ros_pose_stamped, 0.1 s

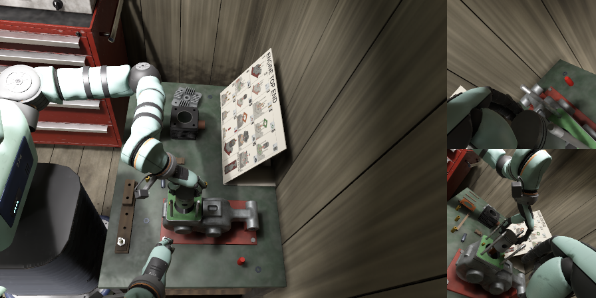R 475 -185 1081, 8 20 -98, 37 91 21, 49, tips 12 -3 105, 13 82 105, 6 37 62. L 520 3 1013, 0 -2 -100, -100 -1 0, 45, tips 13 -10 105, 18 -68 105, 4 -67 105. Base. Camera 512 -331 1797, 12 51 -85, 99 -2 13
right_pose: {position: {x: 0.4755, y: -0.1848, z: 1.0807}, orientation: {x: 0.190, y: 0.976, z: 0.104, w: 0.019}}
right_gripper: {position: 0.0494}
right_thumb: {thumb_x: 0.0124, thumb_y: -0.0029, thumb_z: 0.1047}
right_index: {index_x: 0.0127, index_y: 0.0815, index_z: 0.1053}
right_middle: {middle_x: 0.0055, middle_y: 0.0366, middle_z: 0.0622}
left_pose: {position: {x: 0.5196, y: 0.0026, z: 1.0134}, orientation: {x: 0.709, y: -0.705, z: 0.008, w: 0.007}}
left_gripper: {position: 0.0451}
left_thumb: {thumb_x: 0.0130, thumb_y: -0.0096, thumb_z: 0.1045}
left_index: {index_x: 0.0175, index_y: -0.0678, index_z: 0.1053}
left_middle: {middle_x: 0.0037, middle_y: -0.0669, middle_z: 0.1055}
base: {forward: 0.0000, left: 0.0000, turn_left: 0.000}

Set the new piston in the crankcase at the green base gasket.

right_pose: {position: {x: 0.4753, y: -0.1849, z: 1.0808}, orientation: {x: 0.190, y: 0.976, z: 0.104, w: 0.019}}
right_gripper: {position: 0.0492}
right_thumb: {thumb_x: 0.0126, thumb_y: -0.0027, thumb_z: 0.1048}
right_index: {index_x: 0.0127, index_y: 0.0817, index_z: 0.1053}
right_middle: {middle_x: 0.0055, middle_y: 0.0364, middle_z: 0.0627}
left_pose: {position: {x: 0.5197, y: 0.0023, z: 1.0088}, orientation: {x: 0.709, y: -0.705, z: 0.009, w: 0.006}}
left_gripper: {position: 0.0304}
left_thumb: {thumb_x: 0.0137, thumb_y: -0.0309, thumb_z: 0.1013}
left_index: {index_x: 0.0177, index_y: -0.0536, index_z: 0.1032}
left_middle: {middle_x: 0.0035, middle_y: -0.0588, middle_z: 0.1031}
base: {forward: -0.0001, left: 0.0001, turn_left: 0.000}
